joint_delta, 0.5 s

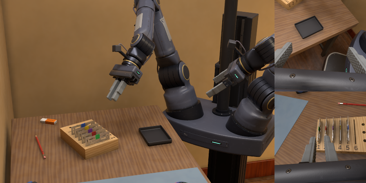R joints -6 9 13 107 113 -36 76, 548 -191 1023, 76 -8 -65, -25 -95 -18, 15. L joints -30 -5 -23 107 26 69 102, 364 104 1062, 12 -74 -67, -98 -21 6, 110. Torso joints 397. Camera 1743 635 1644, -79 -48 -38, -52 85 0

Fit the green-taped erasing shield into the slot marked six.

R461680509297574294429497 L500499500500500501500500
